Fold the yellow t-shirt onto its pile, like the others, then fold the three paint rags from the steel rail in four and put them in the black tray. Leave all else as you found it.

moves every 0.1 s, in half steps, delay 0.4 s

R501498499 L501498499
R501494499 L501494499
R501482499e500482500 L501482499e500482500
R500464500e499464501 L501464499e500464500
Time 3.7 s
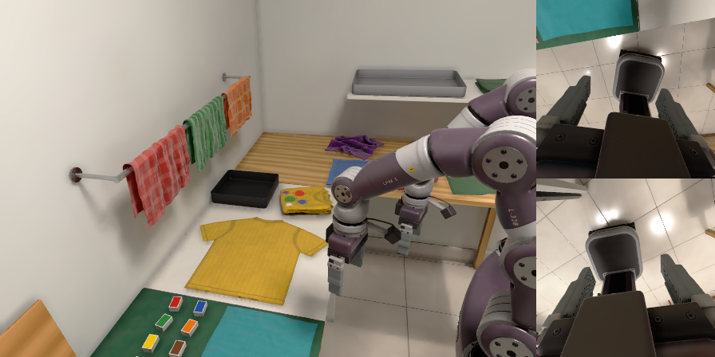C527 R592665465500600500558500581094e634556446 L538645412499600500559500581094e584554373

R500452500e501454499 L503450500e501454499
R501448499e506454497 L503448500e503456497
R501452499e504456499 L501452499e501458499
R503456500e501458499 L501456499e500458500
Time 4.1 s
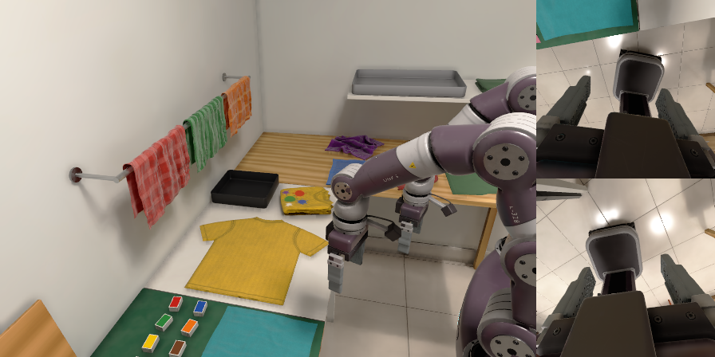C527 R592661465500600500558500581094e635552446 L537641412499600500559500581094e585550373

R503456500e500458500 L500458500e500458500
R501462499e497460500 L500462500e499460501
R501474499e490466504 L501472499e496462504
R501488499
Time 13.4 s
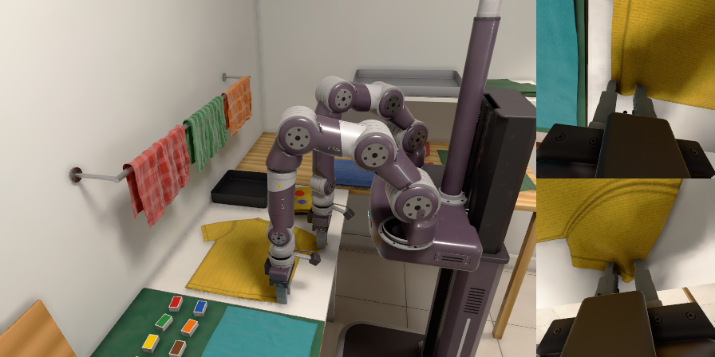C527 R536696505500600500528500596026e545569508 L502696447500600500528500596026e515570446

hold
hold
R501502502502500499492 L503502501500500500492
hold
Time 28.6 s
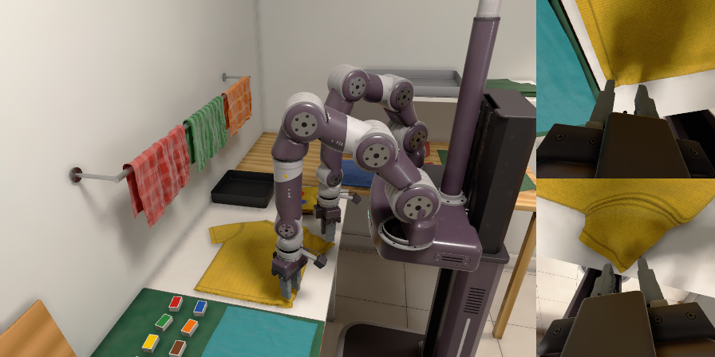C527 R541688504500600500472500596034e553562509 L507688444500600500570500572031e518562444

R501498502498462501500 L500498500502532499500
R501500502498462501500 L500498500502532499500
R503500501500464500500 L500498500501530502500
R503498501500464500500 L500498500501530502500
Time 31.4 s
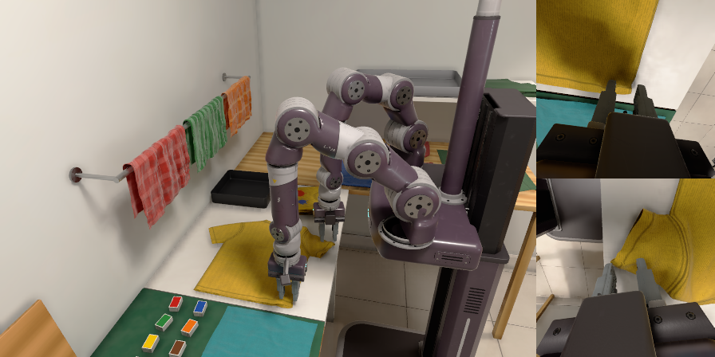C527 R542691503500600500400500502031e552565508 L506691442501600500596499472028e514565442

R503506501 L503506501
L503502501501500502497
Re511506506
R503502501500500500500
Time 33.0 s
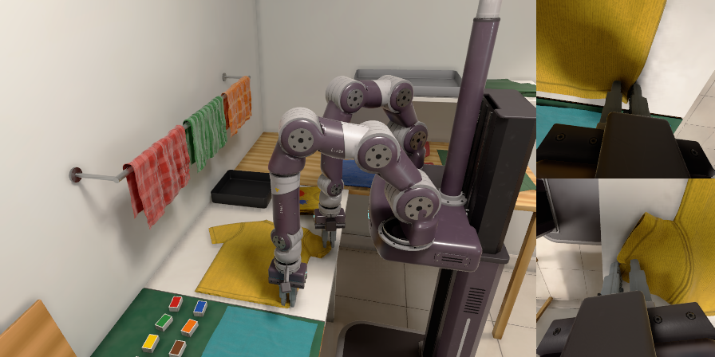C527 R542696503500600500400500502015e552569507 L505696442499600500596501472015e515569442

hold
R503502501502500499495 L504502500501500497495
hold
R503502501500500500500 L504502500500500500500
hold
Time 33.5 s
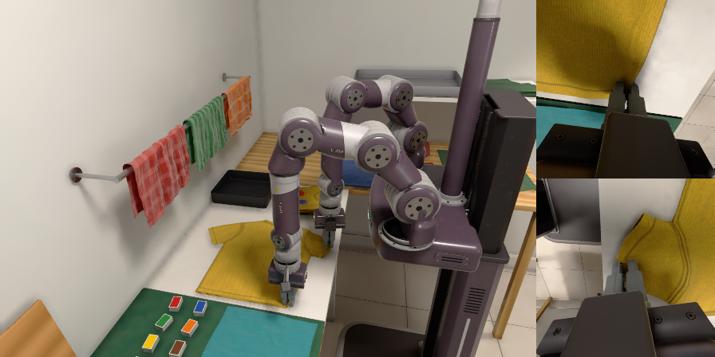C527 R542696503499600500400499502009e552569507 L505696442499600500596501472008e515569442

hold
hold
hold
hold
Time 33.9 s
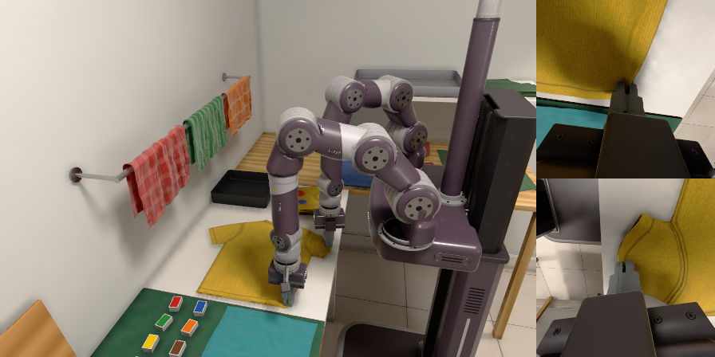C527 R542696503500600500400500502002e551569507 L506696442499600500596501472004e515569442

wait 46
R499494503 L503498501499500498500
R495484504500502500500 L503494501
R491476504500504500500 L501490502499500498500
R489472505500504500500 L498486501
R485468507500504500500 L494486501499500498500
R481466507500506500500 L495486503
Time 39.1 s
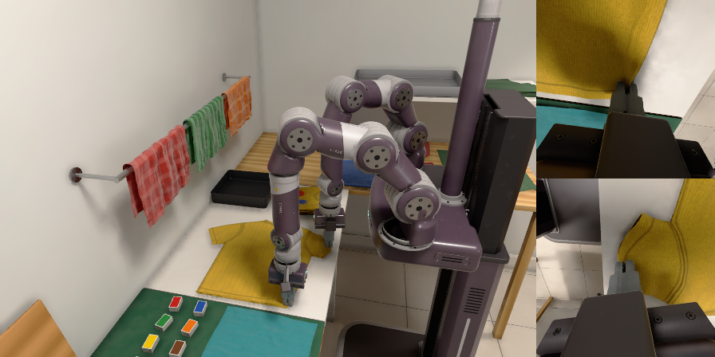C527 R541695503500600500400500502002e552568508 L506695442500600500596500472004e515569442

R477466506500506500500e488472508 L495486504501500497500e499494503
R473466508502506499500 L493486503500500496500
R467464511501508497500 L489486505499500494500
R462462513498512496500 L489486505498500492500
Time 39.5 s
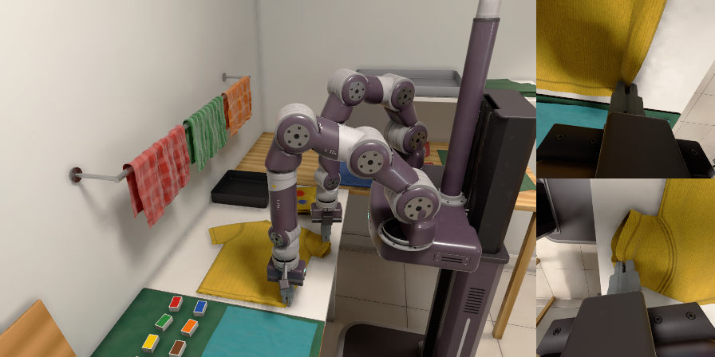C527 R538689504500600500400500506002e554563511 L505693442501600499596499472004e513566442

R454462515498514496500 L485484507498500492500
R448464515500514496500 L481486507497500493500
R441470516500514496500 L478490506496500491500
R442478518500516496500 L478492506498500490500
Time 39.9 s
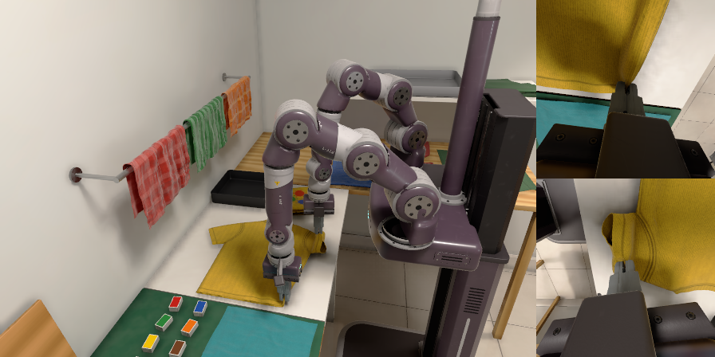C527 R531681506501600500401501511002e553557514 L503690443505600499596495472004e514564443

R444494517500516496500 L479496507498500490500
R446510516498516496500 L481500507498500490500
R448522515498514496500 L482504504498500490500
R450530516498514496500 L485506505496502491500
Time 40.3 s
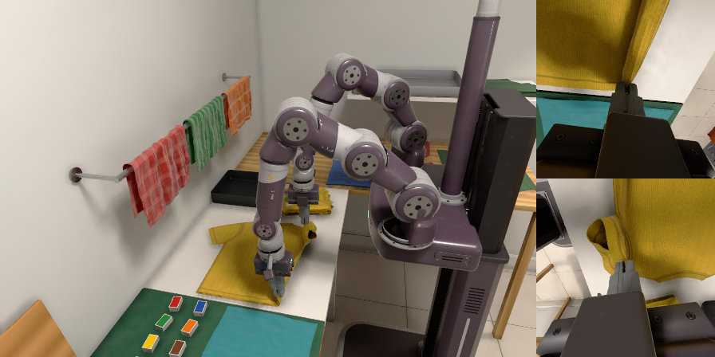C527 R519674509504600499403505522002e550557518 L498688444512599497595488473004e513565444

R454532515498514496500 L486506504496500491500
R460530514499514498500 L488506503497500493500
R466528511499512498500 L488506503499500494500
R469528510499508498500 L491506504499500494500
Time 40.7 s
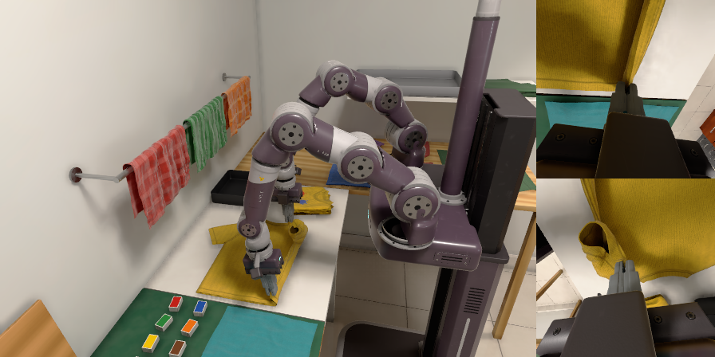C527 R507677513508600497406509533002e542565521 L494688445519598495594480473004e511569446

R473526508497506499500 L493504503
R477524508498506501500 L495506503498500496500
R483524506500506500500 L495504503498500496500
R487522506500506500500 L497504503498500496500
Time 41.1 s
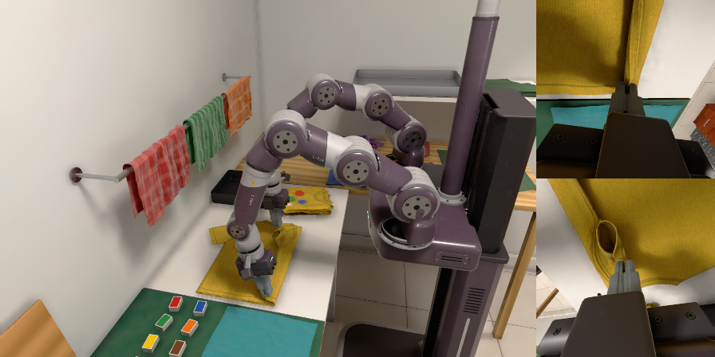C527 R499684515511599495410512541002e536574523 L491690446525597493593474473004e508573447

R489518505500504500500 L496502502498500496500
R491514504500504500500 L498502501
R495508503
hold
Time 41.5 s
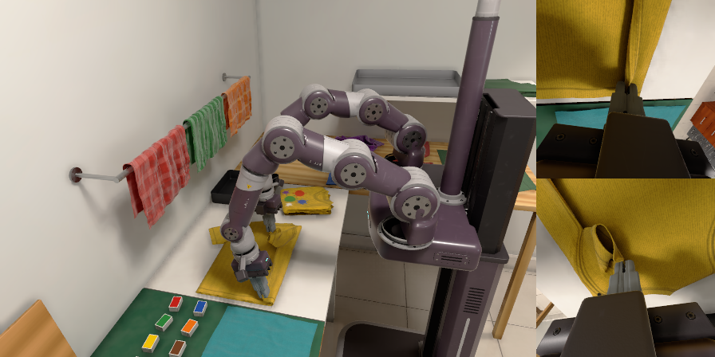C527 R494689517512599494412513545002e532581524 L489691446528596492592471474004e507576447

R503498501
hold
hold
R495496503 L501498502
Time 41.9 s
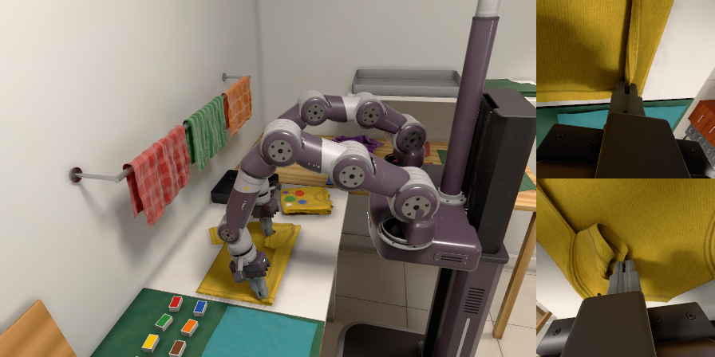C527 R492692517512599494413514547002e531583525 L488692446529595492592470474004e506577447

R489494505 L499498503
R485496507
R485496505502500504510 L501500502499500498510
R486498504503500505500 L498500501500500500508
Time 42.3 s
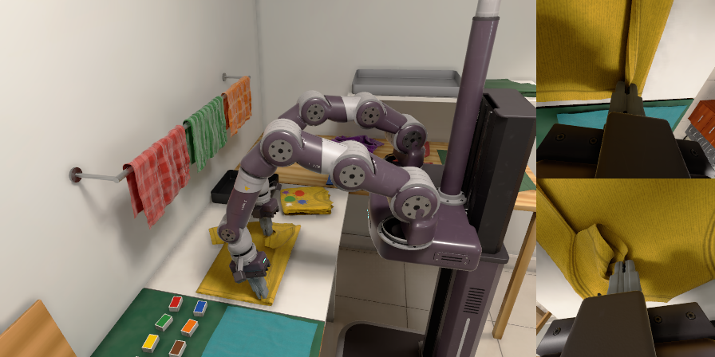C527 R492692517512599494413514547002e531584525 L488692446529595492592470474004e506577447

R488498503503500505512 L496498502500500500518
R489498505502500504500 L495498503501500502500
R487500506502500504508 L491498504502500504515
R487500506503500505500 L487498506501500506500
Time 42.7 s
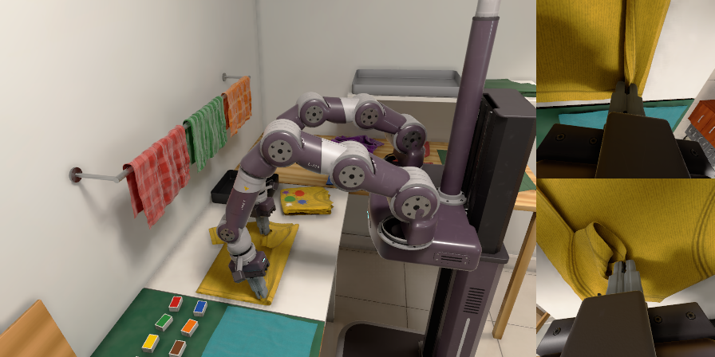C527 R488691518511599495413512547012e531585525 L488692447530595491591469474013e506578448

R485500505503500505500 L485498505502500508500
R483500506503500505500 L483498506502500510500
R481500507 L481498507502500510500
R479496507502500504500 L479494507503500512500
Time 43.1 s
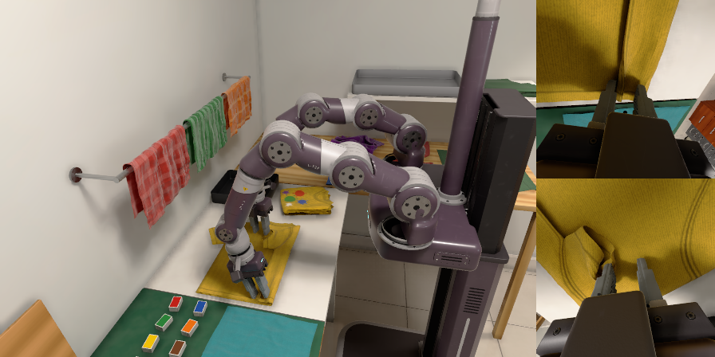C527 R485692519508600496412509547032e530586525 L486692447528596492592471474027e506578448

R479490507503500505500 L477490508504500514500
R485478505 L485482507503500512500
R489468501502500504500 L491474504503500512500
R491460500501502502500 L492466502503500512500
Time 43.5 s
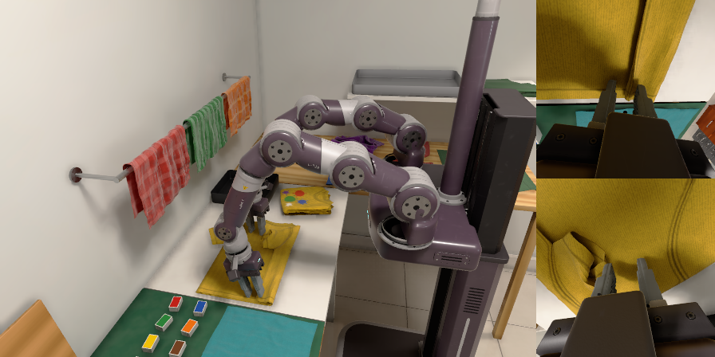C527 R481692520505600498412506547032e529588525 L481692448522597494594478473027e506577448

R491456500501504502500 L492464502503500512500
R489452501 L492462502503500512500
R491454500502502504500 L490462502503500512500
R492458502 L491464504503500512500
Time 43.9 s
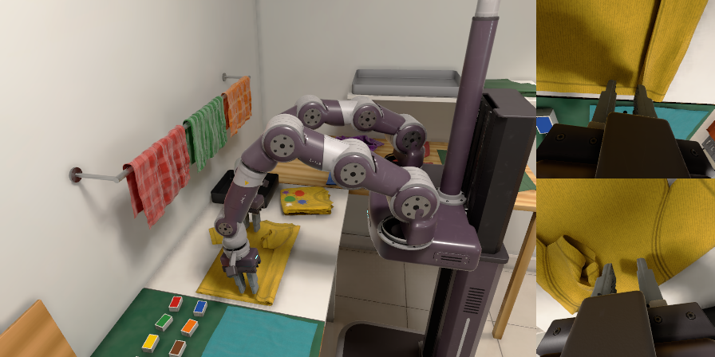C527 R477687521503600499412503548032e530585525 L478688449513599496595487473027e509572447

R494466501501502502500 L495470503502500510500
R496478500 L498482501503500505500
hold
R503498501
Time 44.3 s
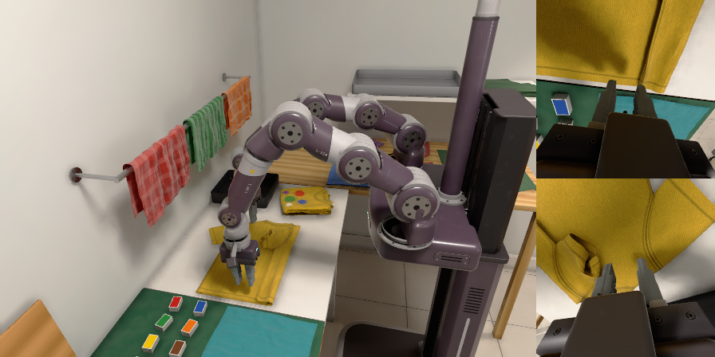C527 R475677521500600500413500550032e532580525 L475680450504600499596496472027e513565446

hold
B501500500
B508500500
B520500500
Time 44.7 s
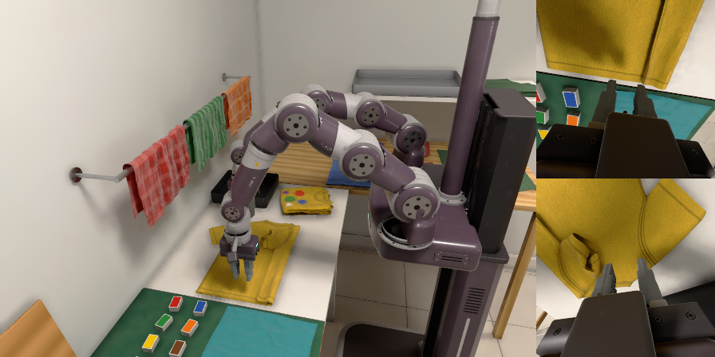C527 R474674521500600500414500550032e532579525 L475677450500600500596500472027e515563446

B528500500
B526500500
B514500500
hold
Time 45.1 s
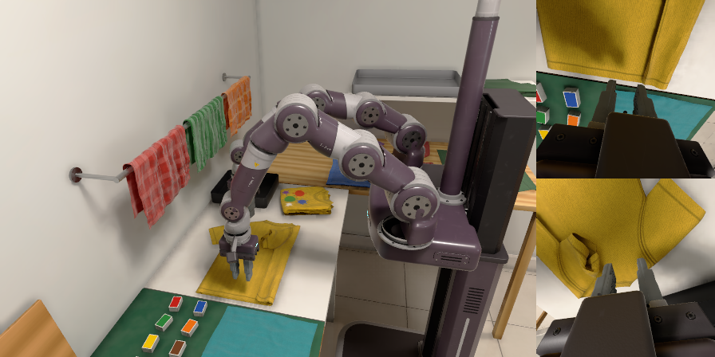C527 R472673521500600500414500550032e528579526 L473677450500600500596500472027e511563447

hold
hold
hold
hold
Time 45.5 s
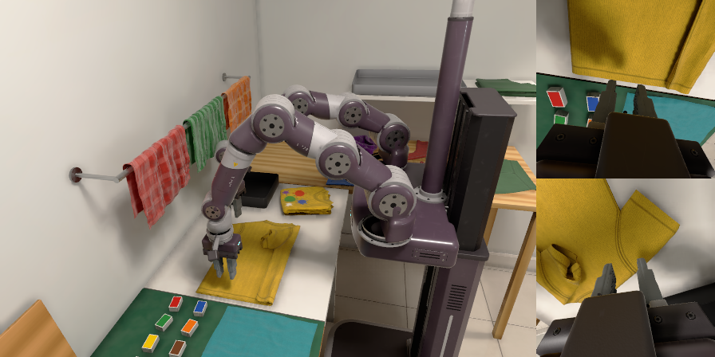C527 R462675524501600500414501550032e522578528 L463678453501600500596499472027e504562449

hold
hold
hold
hold
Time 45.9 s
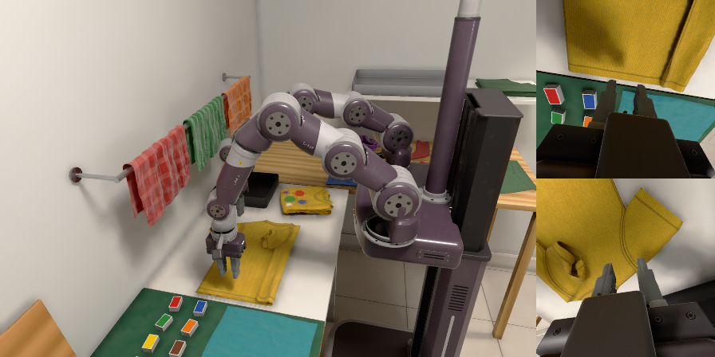C527 R464674524500600500414500550032e522579528 L465677453500600500596500472027e504563449

R496506500496502502500 L495504503
R489514501494506505500 L487508506
R483520501492510506500 L481512507
R480522500488512508500 L476514509
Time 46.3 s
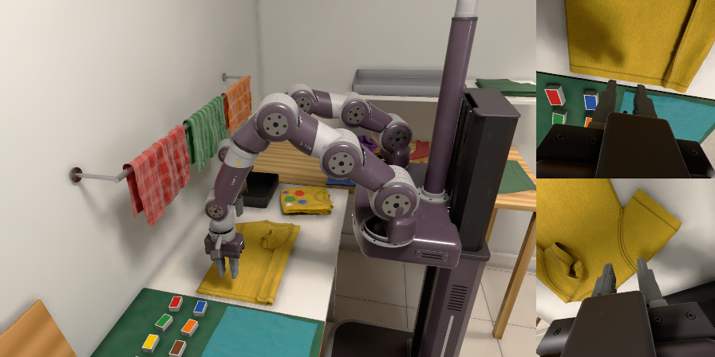C527 R464674524500600500414500550032e522579528 L465677453500600500596500472027e504563449

R477526502487512510500 L472518511
R473526504487512510500 L469518510
R471528504485514511500 L469520510
R469526505485514511497 L467520511
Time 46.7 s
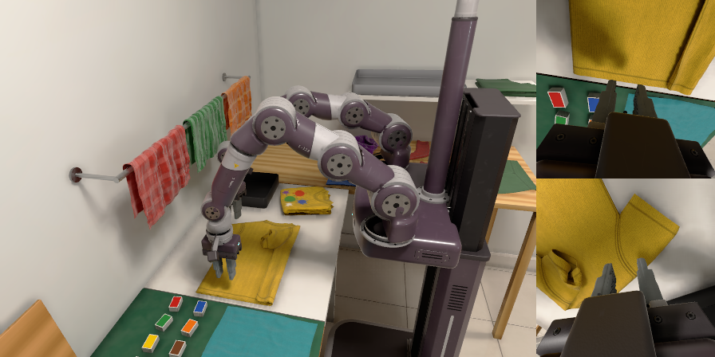C527 R461677524497600495416500555032e520582530 L461680454501600500596500472027e502567449

R468524506486514513500 L469520510
R468522506488512512500 L469520510
R468520508490512511500 L471518509
R469516510491510509500 L474516510
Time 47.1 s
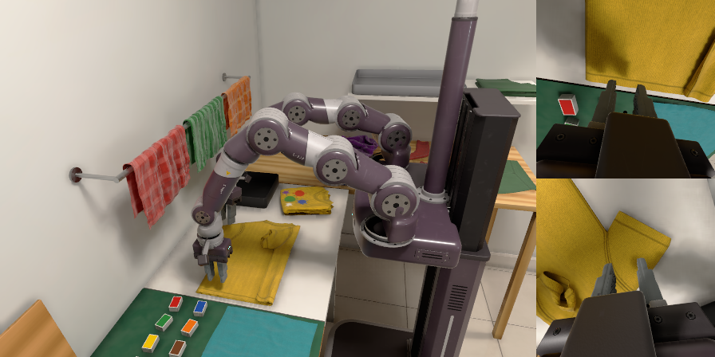C527 R454683524489598486422500563030e518589533 L454684456501600500596499472027e498574451

R473512508493508508500 L479514507
R479508507494508507500 L485510505
L493504503
hold
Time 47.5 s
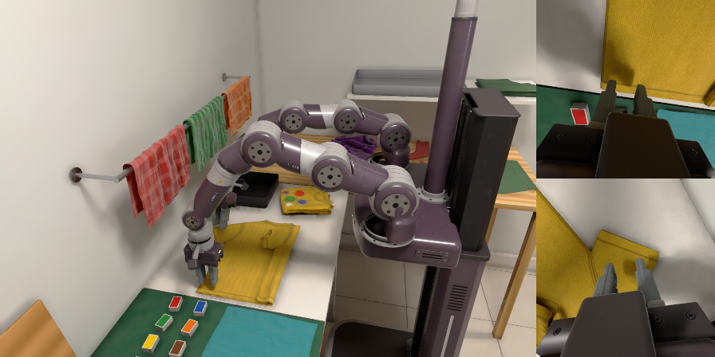C527 R447688526480596479428500569029e517596536 L447689458501600500596499472027e494582452

R503498501
hold
hold
R499502503 L497504499
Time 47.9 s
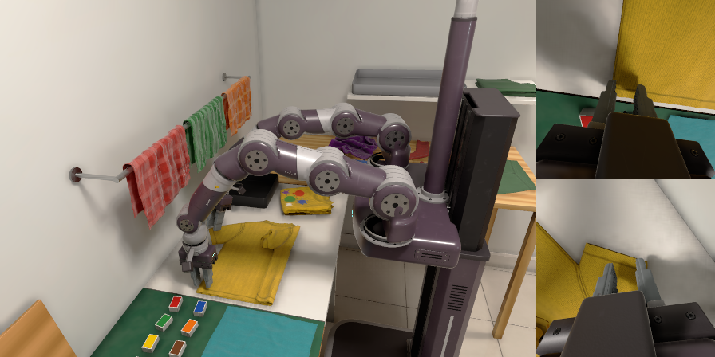C527 R443690527476594477431500572029e516599537 L444691459501600500596499472027e493585452

R494508505 L496510500
R493514508 L496514500
R494516507 L498518501
R497516503 L502516499
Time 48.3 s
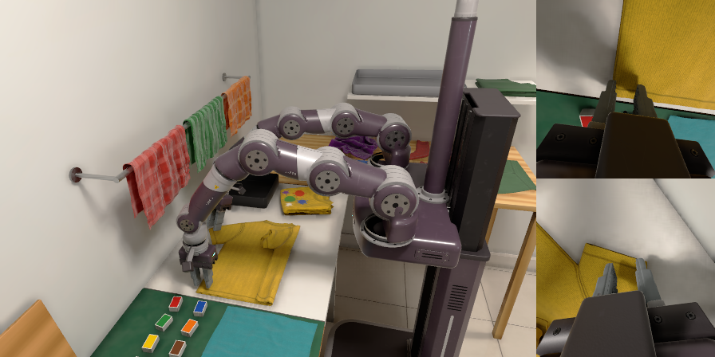C527 R443690527476594477431500572029e516600537 L444691459500600500596500472027e493585452

R501512502 L502512499
R503506501 L502506499
L503506501
hold
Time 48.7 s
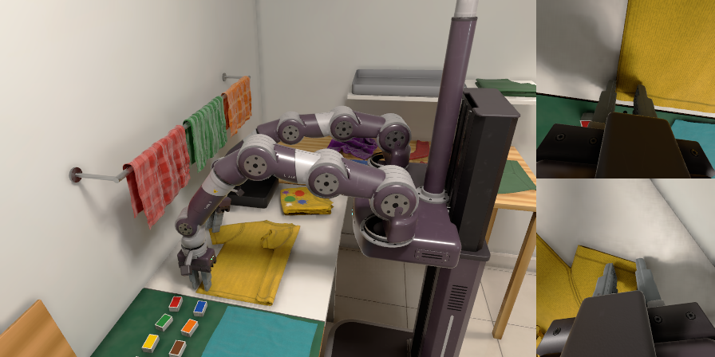C527 R441694528476594477431500572029e515605538 L443695459501600500596500472027e492589452

R503506501500500500492 L502506499500502500493
hold
hold
hold
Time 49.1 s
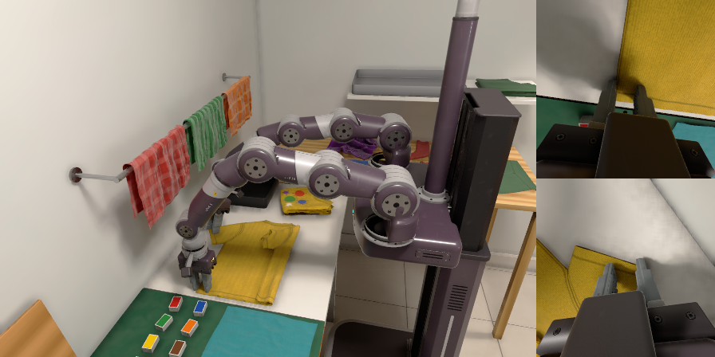C527 R441694528475594477431500572029e515606538 L443695459500600500596500472027e492589452

R503506501500500500493 L503506501500500500493
hold
R503506501500500500492 L503506501500500500494
hold
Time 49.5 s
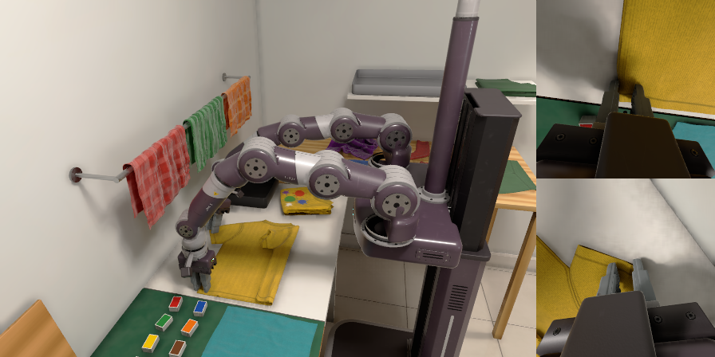C527 R441694528475594476431500572022e515606538 L443695458500600500596500472021e492590452

L503506501501500502495
hold
R504506500500500500495
hold
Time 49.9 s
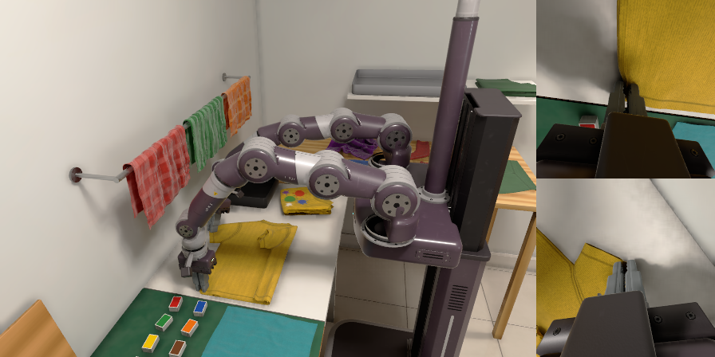C527 R441694528475594476431500572006e515606538 L443695458500600500596500472009e492589452

hold
hold
hold
hold
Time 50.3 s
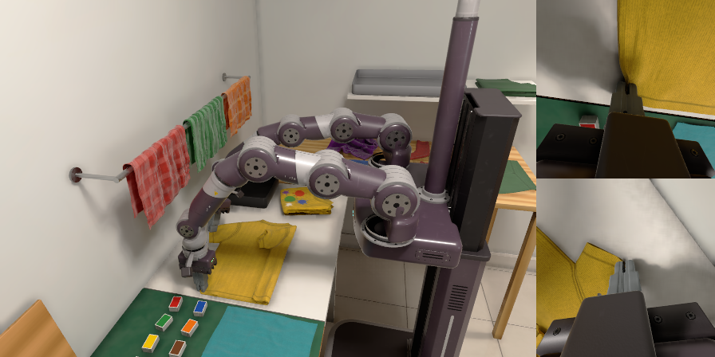C527 R441694528475594476431500573002e515606538 L443695459500600500596500472004e492589452

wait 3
R504504500
R508498498502498499500 L503502501
R512488497502496499500 L503500501
R514478498500494500500 L504494500
R518470496500494500500 L506490499501500502500
R522468494500494500500 L508486498
R525464493500494500500 L510484498499500503500
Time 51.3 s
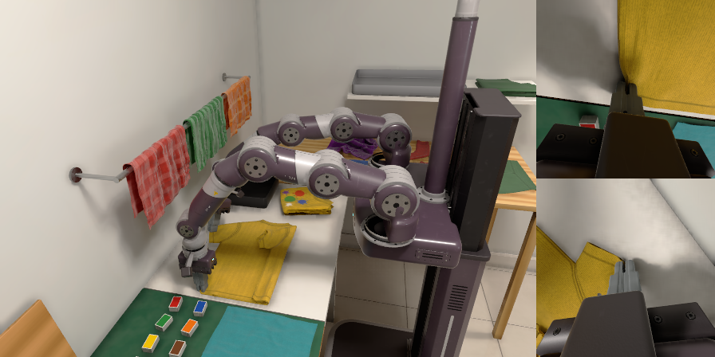C527 R442694528475594476430500572002e516604538 L443695459500600500596500472004e492589452

R532464492499494498500 L510484498499500503500
R533462491499492498500 L510484498502500504500
R539462489500486500500 L514484496502500504500
R542460487500482500500 L515482495503498505500
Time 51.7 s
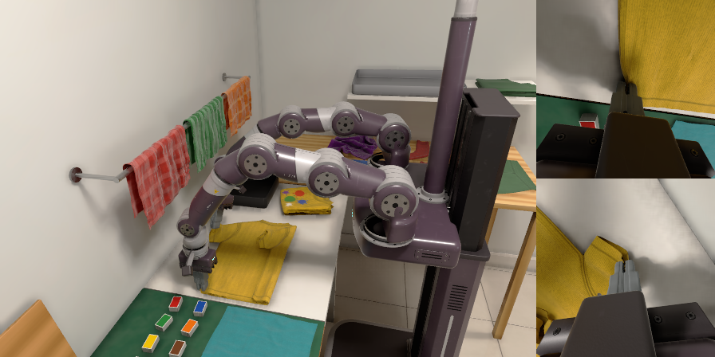C527 R445688527476594475428499569002e517594538 L444693458499600500596501472003e493585452

R550456484500476500500 L520482495502500508500
R558454482501470502500 L523482494502500508500
R564458482501468502500 L527484492502500508500
R566464481501468502500 L527486492502500510500
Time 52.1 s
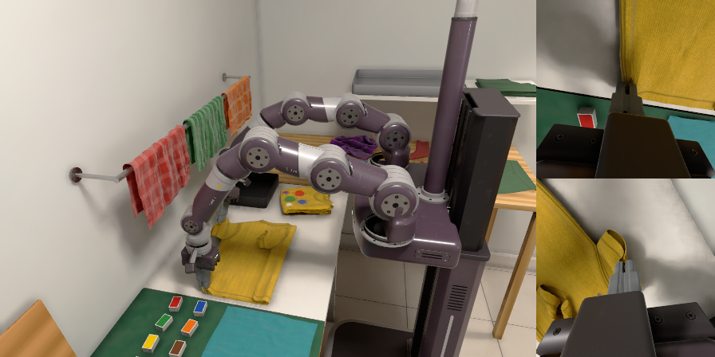C527 R452680525478594474422499563002e521583537 L446690458496600501596504472003e495580451

R568476480501468502500 L528492494504500509500
R566492481501468502500 L526496495503500507500
R566508481502470504500 L526502495502500508500
R564518482502470504500 L523504494502500510500
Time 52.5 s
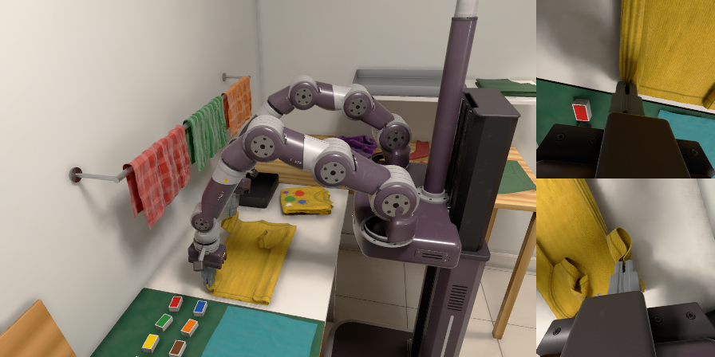C527 R464672521482594470411497545002e528570536 L451687456490599503595511472003e498573450

R562526482502470504500 L522506496504500509500
R559530484500472504500 L520506495502500510500
R553528487500476504500 L519508493502500508500
R548524489500480504500 L517508494501500506500
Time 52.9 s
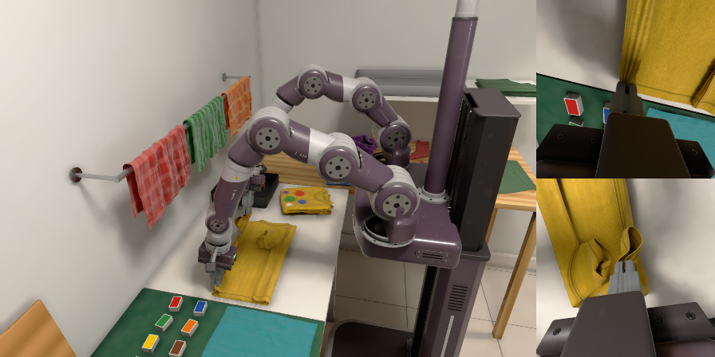C527 R478671517486594468403494524002e533565534 L456687455483598505595518472003e500570448

R543524489500484504500 L517506494501500506500
R537522490499488503500 L515506495501500506500
R533522491499490503500 L514508498502500504500
R530520493500492504500 L514508498502500504500
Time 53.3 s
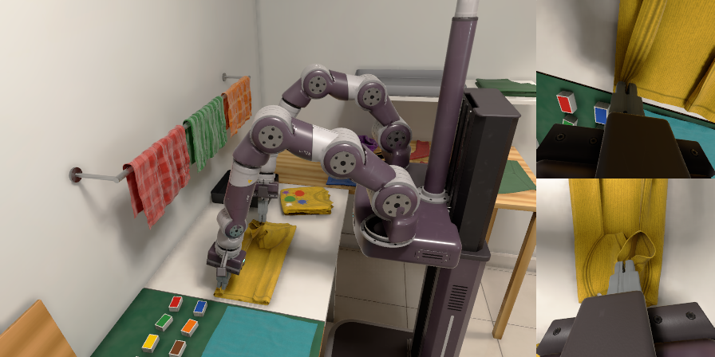C527 R490677513490594466401491505002e535566533 L460689453477597507593524473003e503570447

R524518495502492504500 L512506497502500504500
R522516496501492502500 L510504498502500504500
R518516496499494503500 L509504500502500504500
R514512498499496503500
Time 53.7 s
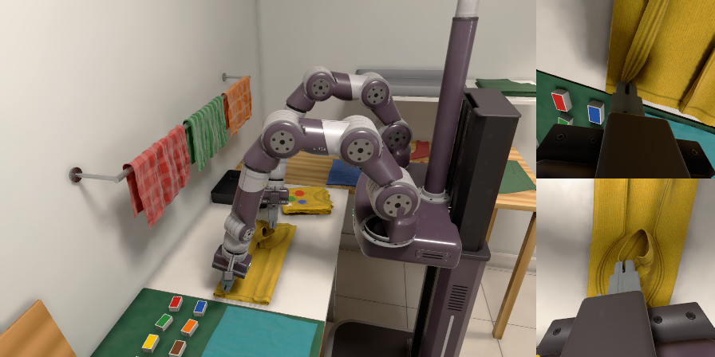C527 R497683511491593465401489496002e537568532 L462691453473596508592528473003e509573446

R508506498 L504500500
hold
hold
R503498501
